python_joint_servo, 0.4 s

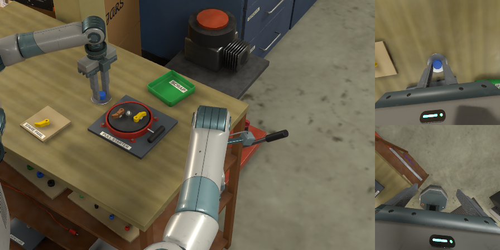R joints 107 13 -88 86 -74 97 -106, 602 12 262, 0 0 -100, 0 -100 0, 128. L joints -34 69 43 104 75 -101 131, 352 683 24, 0 0 -100, 75 66 0, 30. Torso joints 687. Base. Camera 436 -829 1382, 10 70 -71, 99 -13 1
right.servo_j([1.862, 0.224, -1.539, 1.496, -1.294, 1.685, -1.849])
right.gripper.move(0.128)
left.servo_j([-0.589, 1.209, 0.747, 1.817, 1.308, -1.761, 2.284])
left.gripper.move(0.030)
torso.move(0.687)
base.move(0.000, 0.000, 0.000)

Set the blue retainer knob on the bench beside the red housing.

right.servo_j([1.862, 0.222, -1.539, 1.493, -1.295, 1.686, -1.851])
left.servo_j([-0.588, 1.210, 0.738, 1.814, 1.306, -1.752, 2.280])
left.gripper.move(0.000)
